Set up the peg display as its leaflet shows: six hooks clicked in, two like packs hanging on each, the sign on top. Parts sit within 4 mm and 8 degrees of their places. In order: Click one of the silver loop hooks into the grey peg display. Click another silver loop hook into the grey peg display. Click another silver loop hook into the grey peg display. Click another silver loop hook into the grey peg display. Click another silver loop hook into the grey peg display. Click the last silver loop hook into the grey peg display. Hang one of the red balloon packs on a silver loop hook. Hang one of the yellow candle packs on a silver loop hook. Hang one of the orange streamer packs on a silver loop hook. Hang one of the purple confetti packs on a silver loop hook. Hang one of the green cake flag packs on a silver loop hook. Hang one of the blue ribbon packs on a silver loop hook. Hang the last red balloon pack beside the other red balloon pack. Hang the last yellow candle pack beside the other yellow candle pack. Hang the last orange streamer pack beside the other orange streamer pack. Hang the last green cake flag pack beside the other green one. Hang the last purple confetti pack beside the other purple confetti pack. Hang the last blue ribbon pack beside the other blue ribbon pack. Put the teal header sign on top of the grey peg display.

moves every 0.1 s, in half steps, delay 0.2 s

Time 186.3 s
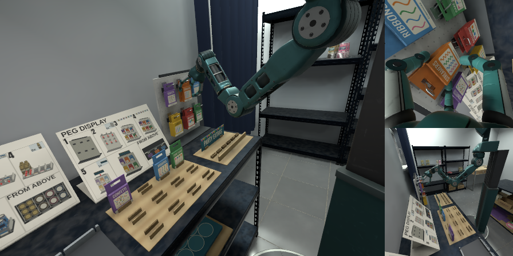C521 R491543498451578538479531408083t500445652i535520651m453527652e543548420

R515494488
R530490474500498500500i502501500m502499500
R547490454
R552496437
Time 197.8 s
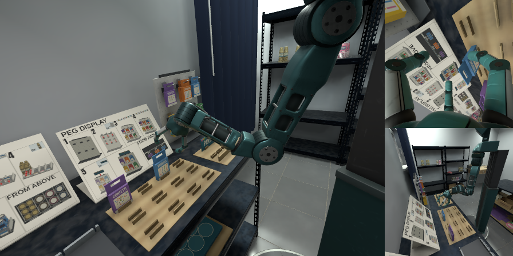C521 R466581417451578538479532408088t500447652i545526652m454526652e549571371

R447500407
R445500406
R445500404
R447500407
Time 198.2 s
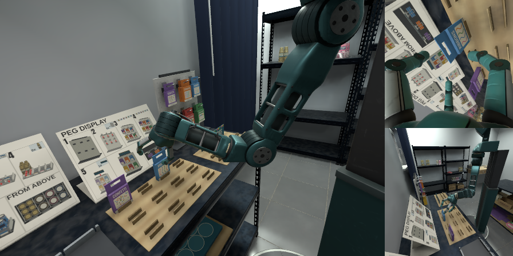C521 R454581397451578538478532408088t500447652i545526652m454526652e539566364

R445502406
R446506408
R454516417
R461526432497500501500
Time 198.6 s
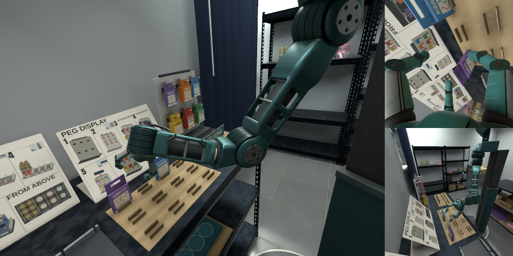C521 R442581377451578538478532408088t500447652i545526652m454526652e528558354

R477536461
R494538487
R502526501
hold
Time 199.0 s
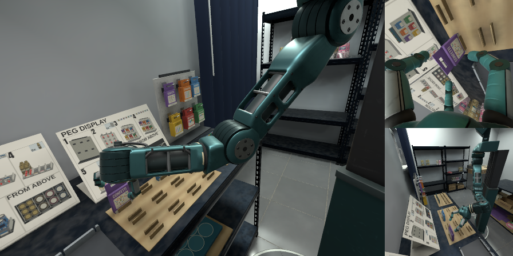C521 R434586362451578538478531408088t500447652i545526652m454526652e521550347

hold
R500500500
R498504499
R494518504
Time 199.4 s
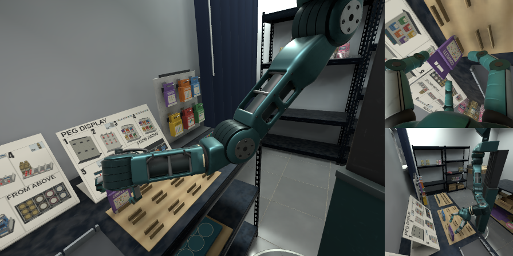C521 R434589362451578538478531407088t500447652i545526652m454526652e521550347

R489534509501500498500
R485544512
R484544510t500503500i497499500m502499500
R489538507t500509500i496497500m507496500
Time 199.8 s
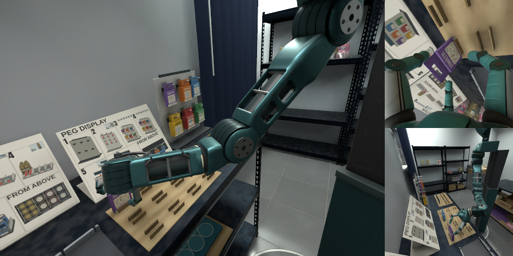C521 R433593363451579538478531408088t500447652i545526652m454526652e520549347

R494528506t500511500m510494500
R497516503t500505500i496498500m504497500
Rt500498500i496498500m499500500
Rt500498500i496498501
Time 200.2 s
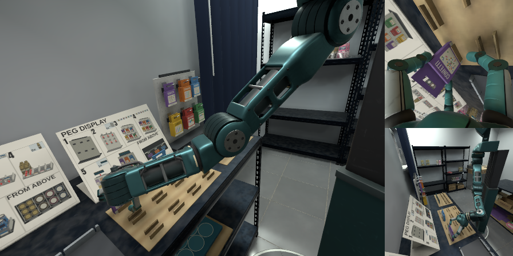C521 R431601365451579538478531408079t500453652i541524652m458524653e515544347

Rt500501500i499500500m502499500
Rt500507499i495497499m508495499
Rt500512499i490494498m513492498
R502496501t500513498i487493497m516491497
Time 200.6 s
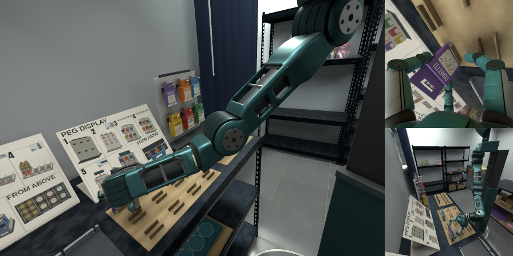C521 R430602365451579538478531408078t500452652i538522653m457525653e515544347

R500480500
R500460500t500513497i493496498m517490496
R500436500m517490497
R504418506i499499500
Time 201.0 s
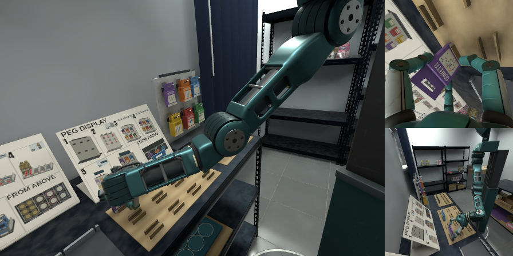C521 R430599365451579538478531407065t500455652i526515649m459524652e516546347

R516414528
R532422555
R545436576
R550446586
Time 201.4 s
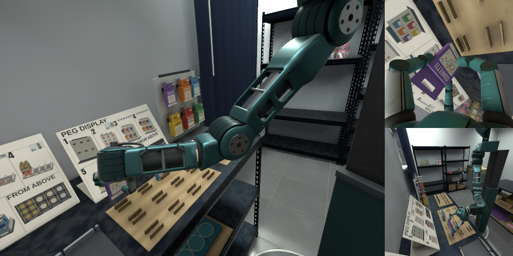C521 R433583369451579538479531407063t500455652i523514649m459524652e521551351

R552456591501502503500
R552460591
R553464589
R552464591
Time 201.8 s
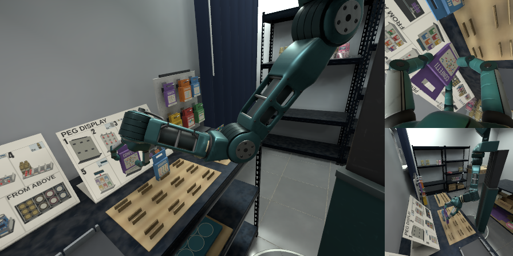C521 R442573384451579538478531407063t500455652i524514649m459524652e526557358

R552462593
R554462592
R554464592
R552464591
